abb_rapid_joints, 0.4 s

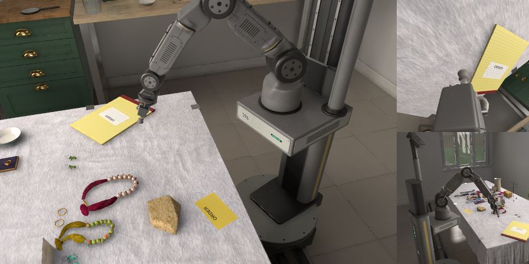R joints 26 40 -7 107 17 13 -97, 512 -280 83, 30 -19 -94, 72 -60 35, 40. Torso joints 461. Base. Camera 904 715 843, -43 -66 -62, -82 57 -2
MoveAbsJ [26.1,40.2,-6.8,106.9,17.4,13.0,-97.5], vmax, fine, tool0;
g_MoveTo 40.0;
Set_torso [461.2];
Set_base [0.0,0.0,0.0];

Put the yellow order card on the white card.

MoveAbsJ [18.0,33.9,-4.4,118.0,14.6,9.2,-95.7], vmax, fine, tool0;
Set_base [0.0,-0.1,0.0];
